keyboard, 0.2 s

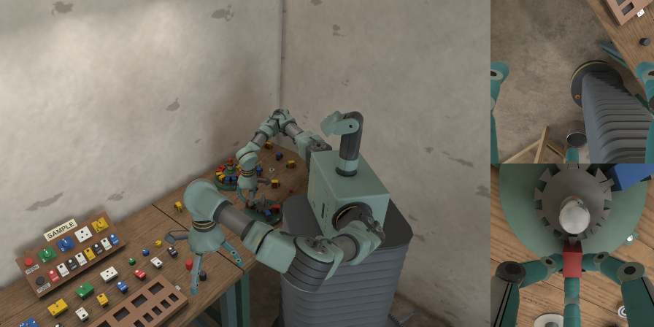R -6 1089 1344, 2 100 -1, -68 1 -73, 18, tips 0 -18 147, 16 9 146, -13 7 145. L -113 779 688, 0 100 0, -61 0 79, 142, tips 0 82 147, 71 -41 147, -71 -41 147. Base. Camera 1159, -1 55 84, 100 2 0

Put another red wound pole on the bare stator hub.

R> f2 x15
